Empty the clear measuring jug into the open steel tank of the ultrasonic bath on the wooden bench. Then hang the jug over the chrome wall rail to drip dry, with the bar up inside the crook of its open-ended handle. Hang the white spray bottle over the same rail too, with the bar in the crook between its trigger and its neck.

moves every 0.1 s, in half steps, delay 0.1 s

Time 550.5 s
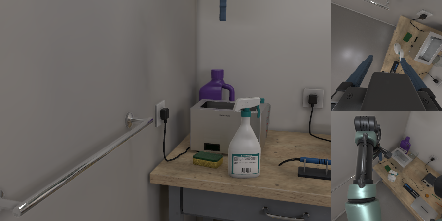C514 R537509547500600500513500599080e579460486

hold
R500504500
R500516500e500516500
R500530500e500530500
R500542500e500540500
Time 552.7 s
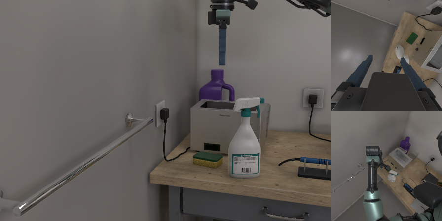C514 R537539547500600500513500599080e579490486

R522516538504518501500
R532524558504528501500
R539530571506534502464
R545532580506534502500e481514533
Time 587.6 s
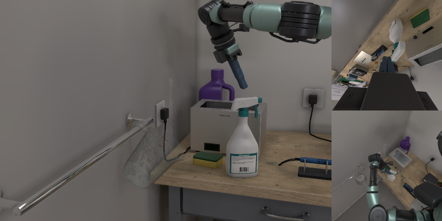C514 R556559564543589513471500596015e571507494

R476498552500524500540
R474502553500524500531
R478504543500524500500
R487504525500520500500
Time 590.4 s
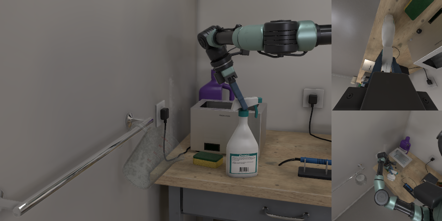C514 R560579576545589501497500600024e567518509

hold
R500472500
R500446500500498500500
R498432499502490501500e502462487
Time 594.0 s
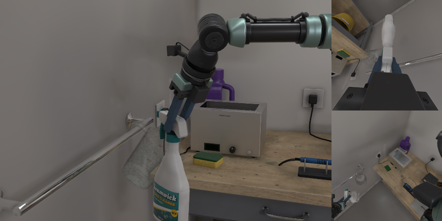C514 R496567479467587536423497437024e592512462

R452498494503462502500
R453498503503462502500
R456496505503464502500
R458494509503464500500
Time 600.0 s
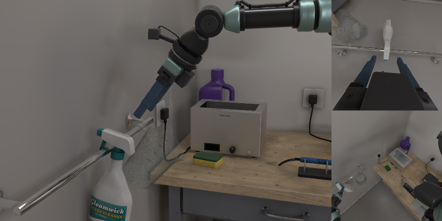C514 R482557480443580521465500406060e593505462

hold
hold
hold
hold
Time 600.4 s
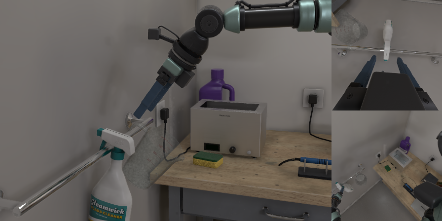C514 R482557480443580521465500406060e593505462

hold
hold
hold
hold
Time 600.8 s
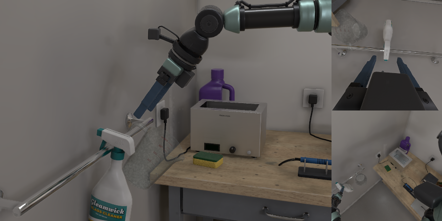C514 R482557480443580521465500406060e593505462

hold
hold
hold
hold
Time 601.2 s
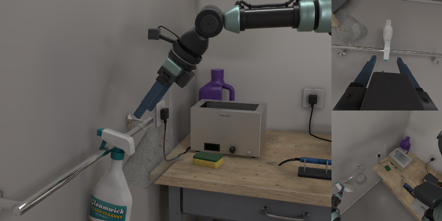C514 R482557480443580521465500406060e593505462

done
